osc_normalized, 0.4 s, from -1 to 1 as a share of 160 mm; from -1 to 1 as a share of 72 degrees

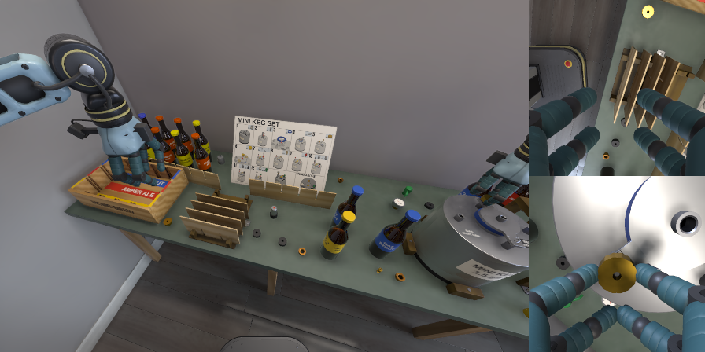R 474 -625 953, 0 1 -100, -63 78 1, 24, tips 19 -20 130, 19 20 131, -19 6 127, -19 -6 127. L 438 262 1072, 0 0 -100, 100 0 0, 30, tips 18 23 131, 19 -23 131, -19 -23 131, -19 23 131. Base. Head 0 45. Camera 135 -2 1369, 70 0 -71, 0 -100 0

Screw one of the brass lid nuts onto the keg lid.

[0.014, -0.079, -0.001, -0.004, 0.001, -0.546, 0.84, 0.000, 0.000, 0.000, 0.000, 0.000, 0.000, 0.000, 0.000, 0.000, 0.000, 0.000, 0.000, 0.000, 0.000, 0.000, 0.000, 0.000, 0.000, 0.44, 0.000, 0.000, 0.000, 0.000, 0.000, 0.000, 0.000, 0.000, 0.000, 0.000, 0.000, 0.000, 0.000, 0.000, 0.000, 0.000, 0.000]
